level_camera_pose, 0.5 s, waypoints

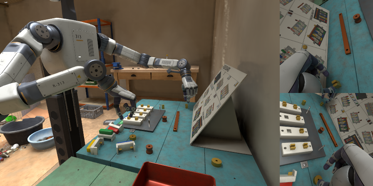R -67 241 576, 0 100 0, 92 0 40, 13, tips 15 27 124, 15 66 126, 6 43 74, -10 41 66, -21 39 60. L 271 283 879, 1 100 0, -7 0 100, 13, tips 15 -27 125, 15 -67 125, 7 -43 74, -10 -41 66, -21 -39 60. Base. Camera 1138, -1 25 97, 100 5 0
R483560394500600500592500540013t500500500i500500500m500500500r500500500l500500500 L568571470501600500493500600013t500500500i500500500m500500500r500500500l500500500 B500500500

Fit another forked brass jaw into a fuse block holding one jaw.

R483560394500600500592500540012 L568577470501600500494500600012
